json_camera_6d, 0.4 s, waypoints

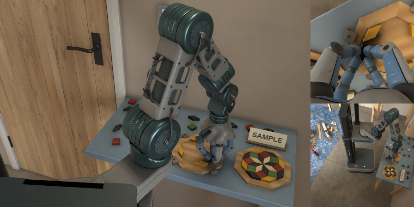R 200 176 1107, 2 81 58, -3 -58 81, 15, tips 0 -17 157, 17 0 157, 0 17 157, -16 0 157. Base. Camera 1626, -1 -81 -58
{"arm": {"position": [0.200, 0.176, 1.107], "rotation": [-1.000, 0.027, -0.012, -0.025, -0.583, 0.812], "gripper": 0.015, "thumb": [0.000, -0.017, 0.157], "index": [0.017, 0.000, 0.157], "middle": [0.000, 0.017, 0.157], "ring": [-0.016, 0.000, 0.157]}, "base": [0.000, 0.000, 0.000]}

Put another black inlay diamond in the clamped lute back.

{"arm": {"position": [0.199, 0.167, 1.101], "rotation": [-1.000, 0.027, -0.012, -0.025, -0.582, 0.812], "gripper": 0.018, "thumb": [0.000, -0.019, 0.157], "index": [0.018, 0.000, 0.157], "middle": [0.000, 0.018, 0.157], "ring": [-0.018, 0.000, 0.157]}, "base": [0.001, 0.000, -0.001]}
